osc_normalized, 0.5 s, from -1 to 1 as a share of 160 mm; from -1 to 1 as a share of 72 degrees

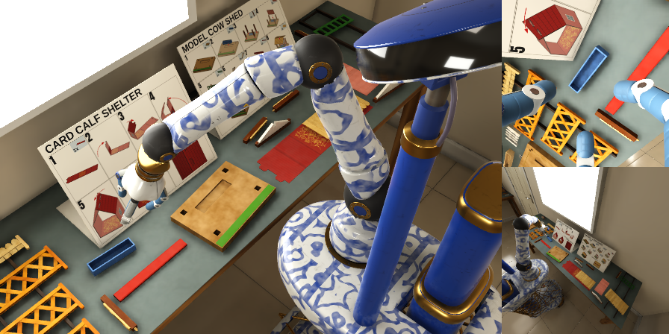R 461 326 200, 35 17 -92, -94 9 -34, 59, tips 0 -38 147, 32 19 147, -32 19 147. Base. Camera -253 730 1207, 44 -49 -75, -74 -67 0

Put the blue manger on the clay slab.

[-0.026, 0.152, -0.019, 0.054, 0.031, -0.018, 0.16, 0.000, 0.000, 0.000, 0.000, 0.000, 0.000, 0.000, 0.000, 0.000, 0.000, 0.000, 0.000]
